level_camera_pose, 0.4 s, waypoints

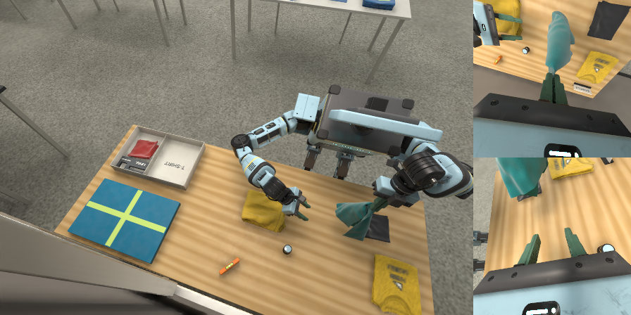R 280 981 345, 71 66 -25, -33 -1 -94, 49. L 449 755 282, -19 97 -15, 94 14 -32, 2. Base. Camera 1136, -2 84 54, 100 2 0
R570745336571566475467499406049 L612689320481597485594514468002 B500500500

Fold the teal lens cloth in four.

L612689321481597485586509449001
